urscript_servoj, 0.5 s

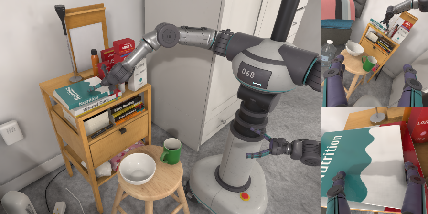R joints 110 33 1 59 94 45 29, 412 -513 754, 13 -75 -64, -99 -7 -12, 83, tips 0 -50 96, 8 49 97, -8 50 96. L joints 96 63 21 130 69 -41 -85, 226 97 735, 37 -92 -14, -82 -39 41, 83, tips 0 50 96, 8 -49 97, -8 -49 97. Torso joints 162. Camera 836 271 1270, -58 -57 -58, -71 70 2
servoj([1.9215, 0.5683, 0.0195, 1.0224, 1.6475, 0.7784, 0.5144]) # right
rq_move(0) # right
set_thumb([0.000, -0.050, 0.096]) # right
set_index([0.008, 0.049, 0.097]) # right
set_middle([-0.008, 0.050, 0.096]) # right
servoj([1.6749, 1.1029, 0.3743, 2.2651, 1.2068, -0.7156, -1.4892]) # left
rq_move(0) # left
set_thumb([0.000, 0.050, 0.096]) # left
set_index([0.008, -0.049, 0.097]) # left
set_middle([-0.008, -0.049, 0.097]) # left
set_torso([0.162])

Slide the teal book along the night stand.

servoj([1.8123, 0.5478, 0.0972, 0.8615, 1.7436, 0.8689, 0.3280]) # right
set_middle([-0.008, 0.046, 0.098]) # right
servoj([1.6739, 1.0994, 0.3773, 2.2628, 1.2103, -0.7150, -1.4876]) # left
